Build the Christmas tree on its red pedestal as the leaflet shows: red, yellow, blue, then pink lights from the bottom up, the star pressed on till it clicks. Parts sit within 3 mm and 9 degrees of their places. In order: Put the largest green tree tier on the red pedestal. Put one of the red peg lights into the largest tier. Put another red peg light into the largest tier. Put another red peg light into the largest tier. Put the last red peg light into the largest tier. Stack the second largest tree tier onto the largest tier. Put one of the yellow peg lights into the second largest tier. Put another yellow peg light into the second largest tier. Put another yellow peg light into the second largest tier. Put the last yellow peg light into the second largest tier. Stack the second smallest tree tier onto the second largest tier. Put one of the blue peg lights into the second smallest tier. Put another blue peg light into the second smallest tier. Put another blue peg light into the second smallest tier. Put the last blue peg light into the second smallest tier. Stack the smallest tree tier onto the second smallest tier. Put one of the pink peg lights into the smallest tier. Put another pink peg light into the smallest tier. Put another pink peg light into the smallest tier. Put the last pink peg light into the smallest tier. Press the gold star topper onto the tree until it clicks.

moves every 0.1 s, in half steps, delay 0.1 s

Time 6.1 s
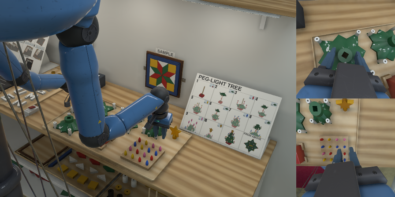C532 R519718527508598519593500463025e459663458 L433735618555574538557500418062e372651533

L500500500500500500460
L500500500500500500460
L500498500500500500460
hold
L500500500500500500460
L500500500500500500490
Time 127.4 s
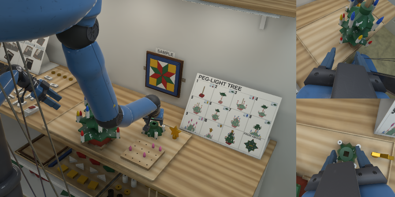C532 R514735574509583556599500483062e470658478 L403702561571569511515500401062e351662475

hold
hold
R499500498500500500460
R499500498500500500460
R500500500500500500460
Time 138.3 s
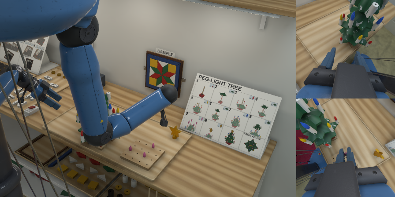C532 R497697543462577551580500560012e461663459 L403702561571569511515500401062e351662475

R425436530502490501500
R422440532499490502500
R422444533499490502500
R419448535501488502500
R419454535502488501500
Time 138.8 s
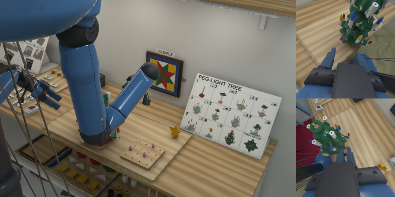C532 R475680552457577548574500567012e460662462 L403702561571569511515500401062e351662475

R426470533500490500500
R436486527499490502500
R460498517501492502500
R484508506502494501500
R496508501
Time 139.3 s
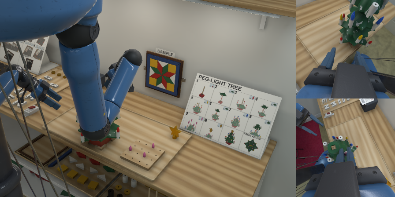C532 R459675559453577544568500573012e459662465 L403702561571569511515500401062e351662475

hold
hold
hold
R498502499
R498504499
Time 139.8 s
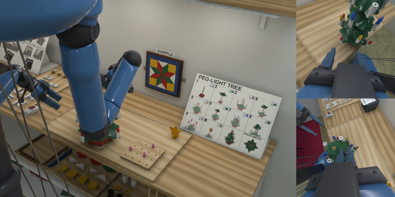C532 R459676559453577544567500574012e459662465 L403702561571569511515500401062e351662475

R499508498
R501510498
R500510500
R500512500
R500512500
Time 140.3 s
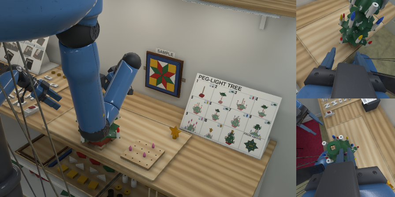C532 R458679559453577544567500574012e458662464 L403702561571569511515500401062e351662475

R500510500
R500506500
hold
hold
R500500500500500500513
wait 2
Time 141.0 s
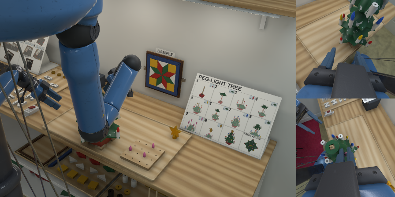C532 R459681559453577544567500574012e458662463 L403702561571569511515500401062e351662475

hold
R501496498
R503484497
R506470493498500499500
R514468489496502499500
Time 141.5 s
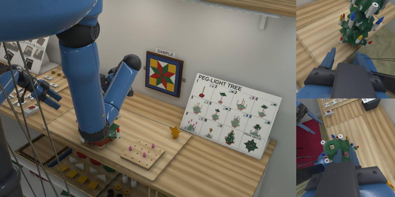C532 R459678558453577543568500574025e459662464 L403702561571569511515500401062e351662475

R525476486497506497500
R550498479493510494500
R575522472492514491500
R586540469492514491500
R587550467492512493500
